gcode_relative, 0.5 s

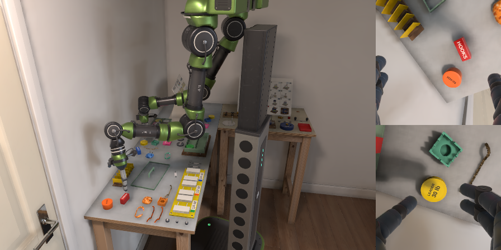R 575 -49 77, -2 2 -100, -69 72 3, 55, tips 0 -37 146, 12 36 147, -12 36 147. L 371 468 143, 30 -16 -94, -82 45 -34, 126, tips 0 75 145, 12 -74 147, -12 -74 147. Base. Camera -384 1289 893, 40 -81 -42, -90 -44 -1

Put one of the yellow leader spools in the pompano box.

T1 G91 G1 X6.9 Y0.2 Z-0.7 A-0.4 B-0.5 C0.5 S55.5
T2 G91 G1 X-0.4 Y-0.1 Z0.2
